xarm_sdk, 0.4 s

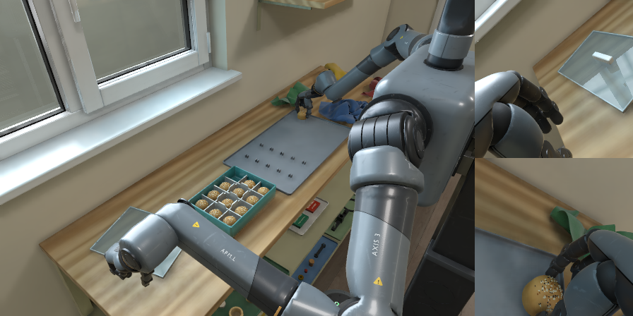R 620 -536 30, 0 -1 -100, 93 -37 0, 24, tips 17 19 124, 26 74 125, 6 43 75, -13 40 66. L 399 539 168, 0 0 -100, -100 0 0, 29, tips 17 -24 123, 26 -70 125, 6 -70 124, -13 -40 67. Base. Camera -57 740 801, 52 -62 -59, -77 -64 -1
right.set_servo_cartesian([619.8, -536.2, 30.1, 180.0, 0.5, 68.2])
right.set_gripper_position(209)
right.move_thumb(16.5, 18.7, 123.9)
right.move_index(26.0, 74.1, 125.1)
right.move_middle(5.6, 43.5, 74.7)
right.move_ring(-13.1, 40.0, 66.3)
left.set_servo_cartesian([399.5, 539.5, 168.1, 180.0, 0.0, -90.0])
left.set_gripper_position(258)
left.move_thumb(17.0, -24.3, 123.3)
left.move_index(25.6, -70.0, 124.8)
left.move_middle(5.6, -69.7, 124.3)
left.move_ring(-13.1, -40.4, 66.9)
base.move(0.0, 0.0, 0.0)

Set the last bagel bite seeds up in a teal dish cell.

right.set_servo_cartesian([619.9, -536.0, 51.3, 180.0, 0.5, 68.2])
right.set_gripper_position(59)
right.move_thumb(17.5, 29.2, 121.8)
right.move_index(24.9, 63.5, 123.0)
right.move_middle(5.6, 43.5, 71.7)
right.move_ring(-13.1, 40.0, 63.3)
left.set_servo_cartesian([399.4, 539.7, 168.0, 180.0, 0.0, -90.0])
left.set_gripper_position(260)
left.move_thumb(17.1, -24.0, 123.3)
left.move_index(25.5, -69.9, 124.1)
left.move_middle(5.6, -69.5, 124.4)
left.move_ring(-13.1, -40.4, 67.1)
base.move(0.0, -0.1, 0.0)
